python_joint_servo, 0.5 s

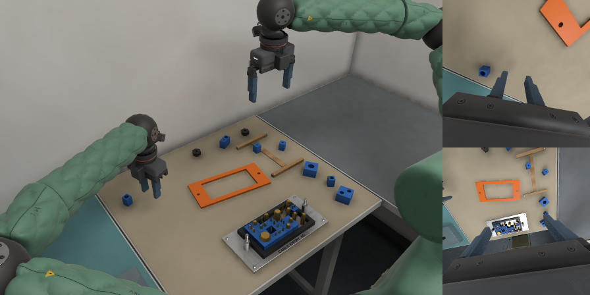R joints 126 40 -94 109 -58 99 -109, 632 -107 1143, 0 0 -100, 0 -100 0, 110. L joints 117 47 -115 108 106 -79 -17, 747 224 881, 0 0 -100, -95 -30 0, 37. Torso joints 457. Camera -22 534 1653, 64 -47 -61, -60 -80 -1
right.servo_j([2.197, 0.693, -1.647, 1.900, -1.015, 1.719, -1.911])
right.gripper.move(0.110)
left.servo_j([2.045, 0.812, -2.015, 1.882, 1.848, -1.387, -0.288])
left.gripper.move(0.037)
torso.move(0.457)

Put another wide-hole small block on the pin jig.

right.servo_j([2.199, 0.694, -1.646, 1.901, -1.013, 1.721, -1.910])
left.servo_j([1.999, 0.807, -2.033, 1.711, 1.836, -1.379, -0.404])
